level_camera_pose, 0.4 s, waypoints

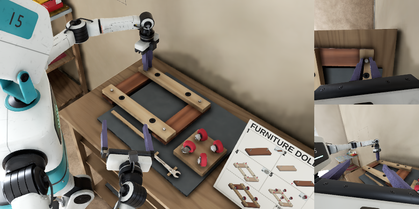R -100 821 674, -15 7 99, 95 29 13, 128. L -39 1016 1224, 0 100 0, 58 0 81, 21. Base. Camera 1076, 1 73 69, 100 -1 0
R475705419485507599595529513128 L490754556500600500558500581021 B500500500

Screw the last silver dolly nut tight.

L490754556500600500558500581016
